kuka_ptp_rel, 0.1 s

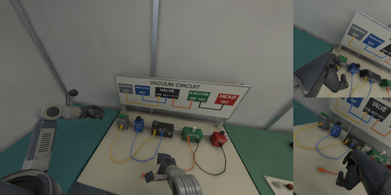R joints 40 -26 -70 127 -20 -76 11, 328 3 104, -1 22 -97, 99 16 2, 14, tips 17 27 106, 17 68 107, 6 43 74, -10 40 66, -22 39 60. L joints 81 47 -46 104 73 -87 53, 470 341 275, 25 -78 -58, -84 -47 28, 15, tips 17 -26 106, 17 -68 108, 6 -43 74, -10 -40 66, -21 -39 60. Torso joints 623. Base. Camera 118 19 682, 80 17 -57, 21 -98 0

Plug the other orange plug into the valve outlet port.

R: PTP_REL {A1 -2.03, A2 0.22, A3 0.86, A4 -3.27, A5 -1.01, A6 2.76, A7 0.33}
R: GRIP(14.2)
L: PTP_REL {A1 0.00, A2 -0.02, A3 -0.02, A4 0.18, A5 -0.06, A6 -0.03, A7 0.14}
L: GRIP(15.3)
